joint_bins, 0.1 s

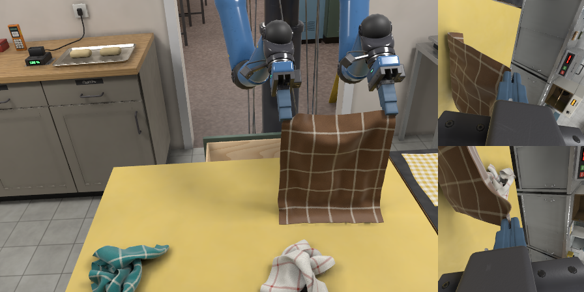R joints -17 24 112 -13 -87 -78, 660 -88 1087, 77 0 -64, 64 0 77, 3. L joints -8 22 115 -6 -87 95, 660 159 1084, 76 0 -65, 65 0 76, 2. Torso joints 681. Base. Camera 1492 -210 1547, -84 -4 -54, -1 100 -7

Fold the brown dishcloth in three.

126 119 135 126 130 130 14 127 119 135 127 130 129 0 128 128 128 128
